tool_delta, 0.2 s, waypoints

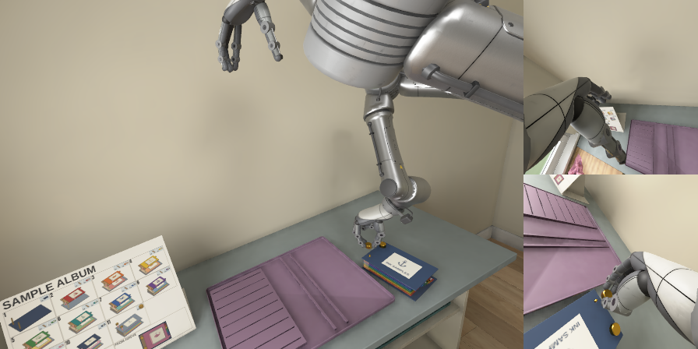R 250 593 692, -3 100 2, -87 -3 49, 14, tips 16 33 134, 26 64 135, 7 64 135, -11 47 60. L -13 -16 618, 0 100 0, 87 0 -49, 104, tips 9 10 133, 25 -112 135, 6 -113 135, -11 -113 131. Base. Camera 690, -7 38 92, 98 18 0

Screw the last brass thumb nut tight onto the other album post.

R503498510498500500486t496514496i499493498m500495497r500500500 L500500500 B500500500
